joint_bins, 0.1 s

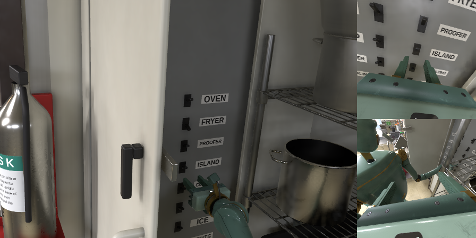R joints 85 25 -25 90 -89 120 -75, 332 -89 1771, -37 84 -39, 87 47 18, 110. L joints 27 0 35 91 141 27 8, 556 568 1423, 71 70 2, 70 -71 -1, 40. Torso joints 716. Camera -428 331 1957, 91 28 -32, 31 -95 7

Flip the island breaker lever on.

128 128 128 128 128 128 128 255 120 124 124 144 128 137 124 174 128
